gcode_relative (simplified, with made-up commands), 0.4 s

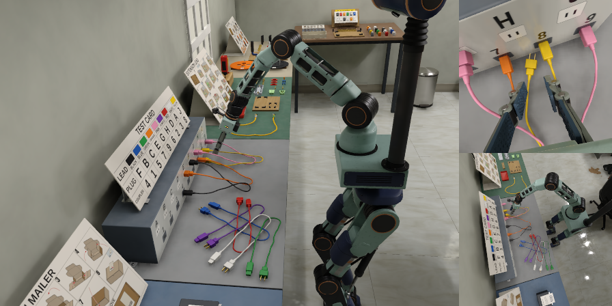R 620 -248 76, 42 -4 -91, -7 -100 1, 36. Base. Camera 260 1380 968, 16 -86 -48, -99 -15 -7

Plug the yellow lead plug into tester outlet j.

G91 G1 X27.8 Y3.4 Z-10.5 A0.6 B0.4 C-8.9 S33.0
